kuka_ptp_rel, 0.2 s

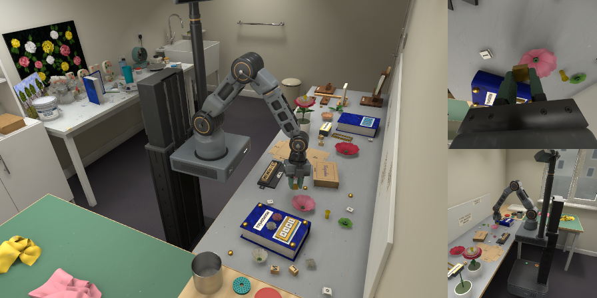R joints 4 31 116 -13 32 70, 469 -50 905, 2 -12 -99, 89 46 -4, 25. Torso joints 541. Base. Camera 653 -1017 1677, -39 76 -53, 90 43 -5

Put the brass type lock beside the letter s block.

PTP_REL {A1 -3.64, A2 -1.79, A3 3.47, A4 -2.45, A5 -1.11, A6 -11.07}
GRIP(0.0)
